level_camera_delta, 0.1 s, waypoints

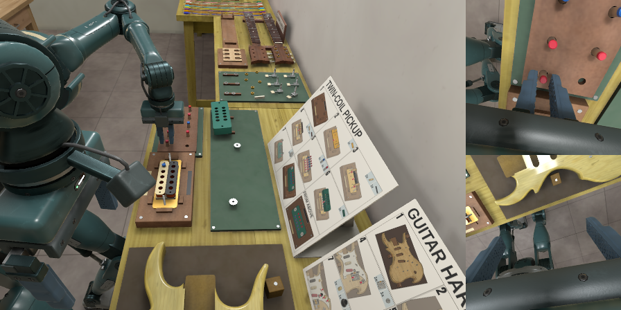R -148 308 177, 0 100 0, -7 0 -100, 110. L -167 577 680, 0 100 0, 100 0 6, 17. Base. Camera 1471, 3 68 73, 100 -5 0

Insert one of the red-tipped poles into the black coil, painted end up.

R500500501 L500499500500500500483 B500500500
